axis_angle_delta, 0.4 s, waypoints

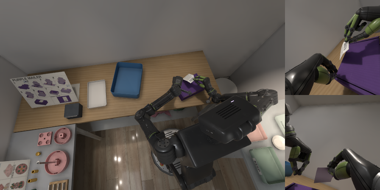R 446 -263 170, 83 44 -33, 41 -10 91, 0, tips 15 39 124, 24 48 125, 7 50 125, -10 43 56, -22 41 51. L 480 -139 125, 24 -20 -95, -74 60 -31, 0, tips 15 -41 124, 24 -50 125, 6 -50 125, -10 -41 60, -21 -41 55. Base. Camera 47 309 1130, 40 -12 -91, -35 -94 -3

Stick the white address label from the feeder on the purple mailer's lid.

right position: 0.1 0.0 0.0; rotation: 0.90 0.03 -0.44 0.1; thumb: 0.0 0.8 -0.3; index: -0.1 -0.4 -0.2; middle: -0.1 -0.3 -0.2; ring: 0.0 0.0 0.0; little: 0.0 0.0 0.0
left position: 0.1 0.0 0.0; rotation: 0.38 0.28 0.88 0.2; thumb: 0.0 -0.3 -0.1; index: -0.1 0.2 -0.1; middle: 0.0 0.2 -0.1; ring: 0.0 0.0 0.0; little: 0.0 0.0 0.0
base: 0.0 0.0 0.0
